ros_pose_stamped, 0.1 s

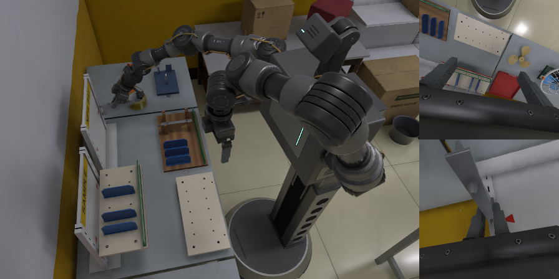R 667 -630 154, 57 -7 -82, 14 99 1, 15. L 386 31 552, 0 0 -100, 0 100 0, 110. Base. Camera 612 548 1287, -22 -57 -79, -94 33 3
right_pose: {position: {x: 0.6666, y: -0.6299, z: 0.1540}, orientation: {x: 0.066, y: 0.951, z: -0.015, w: 0.300}}
right_gripper: {position: 0.0155}
left_pose: {position: {x: 0.3858, y: 0.0313, z: 0.5517}, orientation: {x: 0.000, y: -1.000, z: 0.000, w: 0.000}}
left_gripper: {position: 0.1100}
base: {forward: 0.0000, left: 0.0000, turn_left: 0.000}

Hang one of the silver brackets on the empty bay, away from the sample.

right_pose: {position: {x: 0.6731, y: -0.6305, z: 0.1546}, orientation: {x: 0.067, y: 0.951, z: -0.016, w: 0.301}}
right_gripper: {position: 0.0001}
left_pose: {position: {x: 0.3857, y: 0.0316, z: 0.5517}, orientation: {x: 0.000, y: -1.000, z: 0.000, w: 0.000}}
